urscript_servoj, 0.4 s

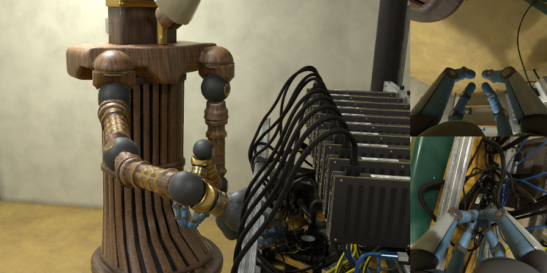R joints 29 75 -48 35 105 -81 -30, 969 -243 838, 27 83 -50, 78 12 61, 1, tips 0 -12 177, 9 -1 176, 0 9 176, -12 3 178. L joints -70 -6 23 140 8 -105 -52, 385 -107 607, 27 -42 -87, 28 89 -35, 28, tips 0 24 179, 24 0 179, 0 -24 179, -24 0 179. Torso joints 62. Camera 1798 -1111 1392, -77 58 -25, 60 80 2
servoj([0.5008, 1.3034, -0.8450, 0.6152, 1.8280, -1.4217, -0.5225]) # right
rq_move(254) # right
set_thumb([0.000, -0.012, 0.177]) # right
set_index([0.009, -0.001, 0.176]) # right
set_middle([0.000, 0.009, 0.176]) # right
set_ring([-0.012, 0.003, 0.178]) # right
servoj([-1.2170, -0.1008, 0.4086, 2.4497, 0.1367, -1.8351, -0.9078]) # left
rq_move(218) # left
set_thumb([0.000, 0.024, 0.179]) # left
set_index([0.024, 0.000, 0.179]) # left
set_middle([0.000, -0.024, 0.179]) # left
set_ring([-0.024, 0.000, 0.179]) # left
set_torso([0.062])

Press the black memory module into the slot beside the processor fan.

servoj([0.5025, 1.2958, -0.8464, 0.6307, 1.8227, -1.4111, -0.5128]) # right
rq_move(255) # right
set_thumb([0.000, -0.015, 0.179]) # right
set_index([0.005, -0.001, 0.180]) # right
set_middle([0.000, 0.003, 0.181]) # right
set_ring([-0.013, 0.000, 0.179]) # right
